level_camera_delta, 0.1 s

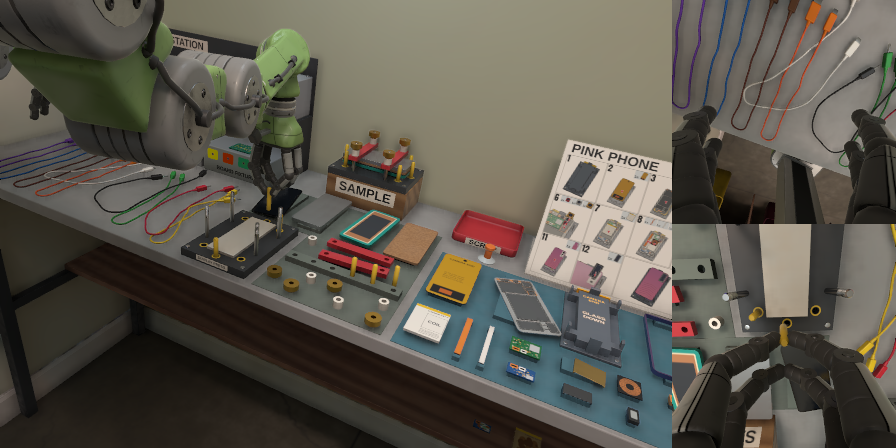R -77 408 914, 0 100 -1, -90 1 44, 4, tips 18 -9 147, 18 10 147, -18 6 145, -18 -6 145. L -526 353 1045, 0 100 0, 100 0 -5, 126, tips 18 74 147, 18 -74 147, -18 -74 147, -18 74 147. Base. Camera 498, 5 46 88, 99 -11 0

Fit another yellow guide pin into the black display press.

R498520506502499499496t500510495i500485493m500489495r500511495 L501500500 B500500500
